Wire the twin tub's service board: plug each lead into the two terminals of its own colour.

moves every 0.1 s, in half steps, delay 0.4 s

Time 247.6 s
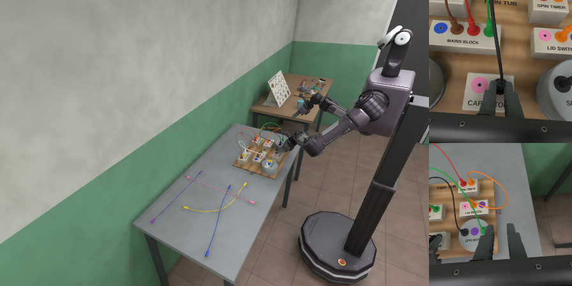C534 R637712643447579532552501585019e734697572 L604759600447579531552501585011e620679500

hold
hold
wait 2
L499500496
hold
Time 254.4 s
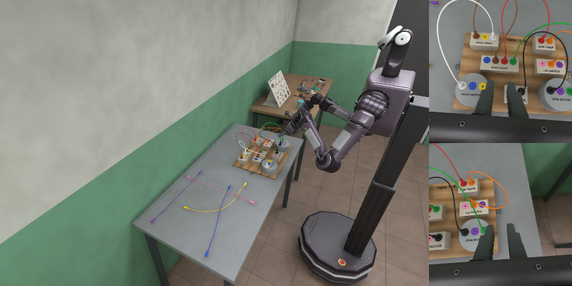C534 R637712643447579532552500585019e734697572 L596712578448579532553500585019e631686473

hold
hold
B501502501
B503507503
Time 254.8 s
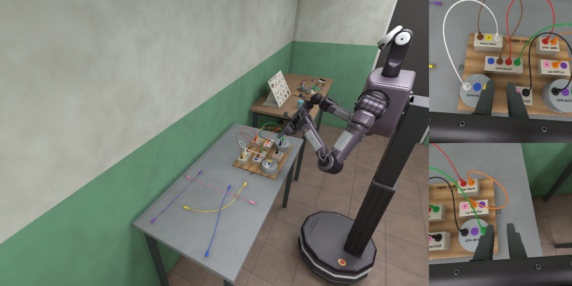C534 R637712644447579532552501585019e734697572 L595712578448579532553500585019e631686472

B505514506
B508521510
B511528513
B514535516
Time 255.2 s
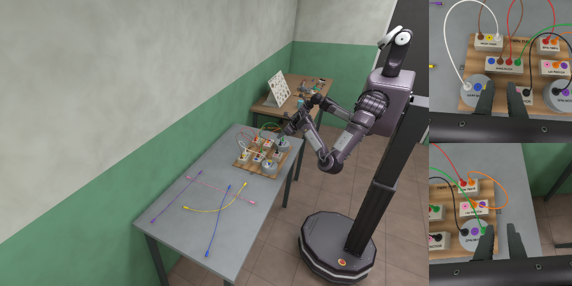C534 R637712643447579532552501585019e733697572 L595712577448579532552500585019e631686472

B516541519
L500500497501500502500 B518547521
B520552523
B521555525
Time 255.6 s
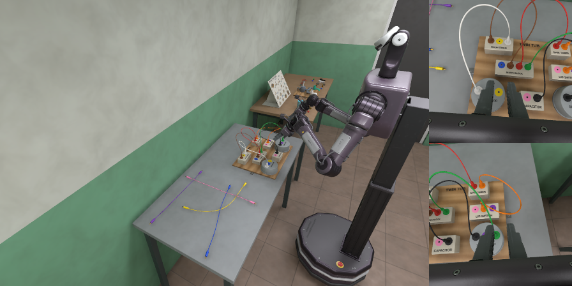C534 R623712635446579530549501587019e720697566 L584712567446579530549501587019e622686462

B522558527
B523561528
B523563529
B523564530
